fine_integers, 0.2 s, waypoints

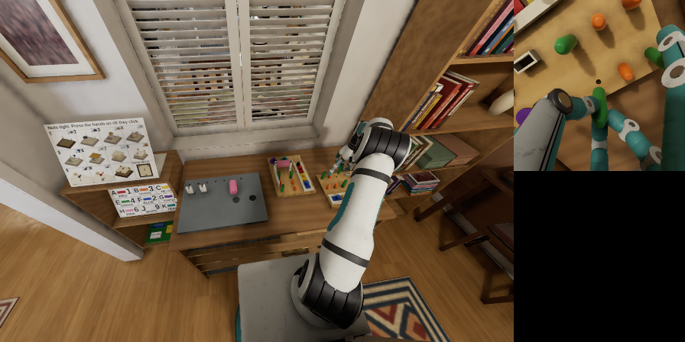R 606 -391 113, 3 2 -100, 100 9 3, 11, tips 0 -13 145, 89 -29 145, 8 11 146, -8 11 146, -89 -29 145. Base. Head -8 48. Camera 21 173 814, 66 -9 -74, -14 -99 0
60598,-39134,11290,21095,23164,453,1064,0,-1329,14522,8916,-2915,14539,779,1118,14570,-755,1063,14588,-8900,-2931,14545,0,0,0,-1407,8381

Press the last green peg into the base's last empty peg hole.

60613,-39093,10204,21065,23128,413,2686,0,1991,11717,8896,-2917,14548,-1229,-1860,11476,1281,-1791,11669,-8888,-2938,14551,9,15,-4,-1403,8381
